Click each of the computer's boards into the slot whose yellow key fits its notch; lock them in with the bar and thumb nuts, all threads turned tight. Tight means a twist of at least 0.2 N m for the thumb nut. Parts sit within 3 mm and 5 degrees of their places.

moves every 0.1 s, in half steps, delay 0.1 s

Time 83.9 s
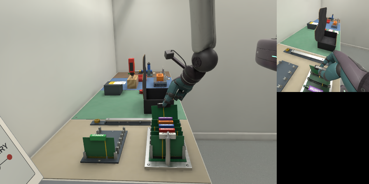C516 R524562430450587501511505599001t517535624i516557625m507545563r490543556l478542551e541431399

hold
R506498499
R506494499
R506488501
R504484501
R502482502
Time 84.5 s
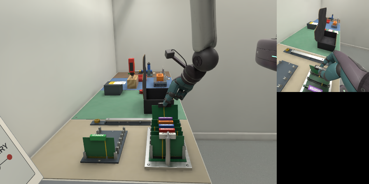C516 R525561430450587501511505599001t516536624i516558625m507545563r490543556l478542551e542429399

hold
hold
hold
hold
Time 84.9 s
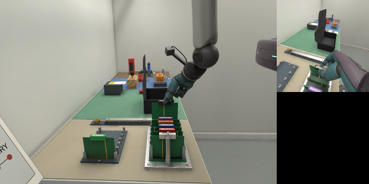C516 R525559430450587501511505599001t516536624i516558625m507545563r490543556l478542551e543428398

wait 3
R502500502500498500500
R502502500504496501500
R502504500508496500500
R502508500
R502510500
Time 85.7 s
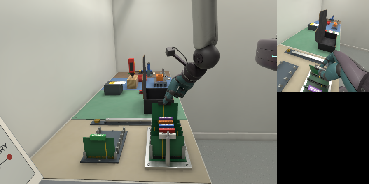C516 R524560430450587503509502600001t516536624i516558625m507545563r490543556l478542551e542429397

R502512502
R502512500
R502512502
R502510502
